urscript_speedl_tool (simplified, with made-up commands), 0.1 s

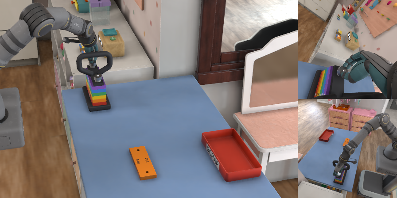R -220 926 1826, 0 100 0, 26 0 97, 16, tips 10 27 103, 19 54 104, 5 57 105. Base. Camera 1081, 1 52 85, 100 -2 0

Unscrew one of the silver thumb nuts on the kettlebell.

speedl(in_tool([0.000, 0.000, 0.000, 0.09, -0.02, 0.26]), a=5)
rq_move(148)
set_thumb([-0.011, -0.150, 0.020])
set_index([-0.001, 0.081, 0.008])
set_middle([-0.003, 0.080, 0.009])
set_base([0.000, 0.000, 0.00])
